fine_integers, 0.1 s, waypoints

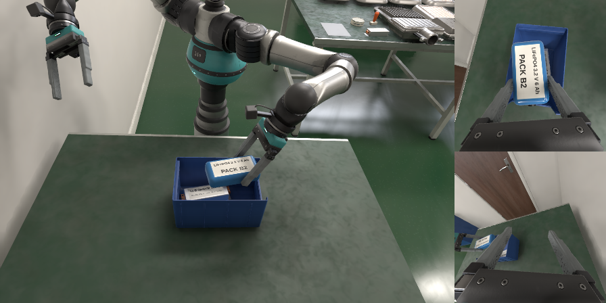R 563 93 328, 41 75 -52, 60 -65 -47, 80. L 348 439 165, 43 -26 -87, -52 -85 0, 70. Camera 793 753 737, -56 -46 -69, -68 73 7
56341,9270,32831,-21840,-5484,-8566,7982,34788,43918,16461,27978,-7921,7480,6984

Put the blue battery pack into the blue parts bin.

56288,9295,32827,-21842,-5491,-8568,7982,34815,44380,11186,27959,-7908,7528,5991
